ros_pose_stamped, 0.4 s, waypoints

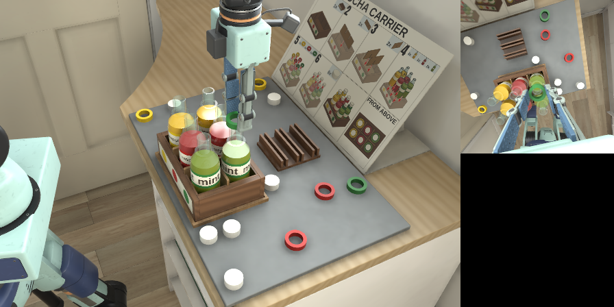R 451 101 223, 0 0 -100, 32 -95 0, 39. Base. Camera 355 -557 738, 9 73 -68, 99 -12 0
pose: {position: {x: 0.4515, y: 0.1006, z: 0.2232}, orientation: {x: 0.987, y: 0.161, z: -0.002, w: 0.000}}
gripper: {position: 0.0392}
base: {forward: 0.0000, left: 0.0000, turn_left: 0.000}

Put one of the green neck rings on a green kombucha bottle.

pose: {position: {x: 0.4497, y: 0.1028, z: 0.2172}, orientation: {x: 0.987, y: 0.161, z: -0.001, w: 0.000}}
gripper: {position: 0.0295}
base: {forward: 0.0001, left: -0.0004, turn_left: 0.000}
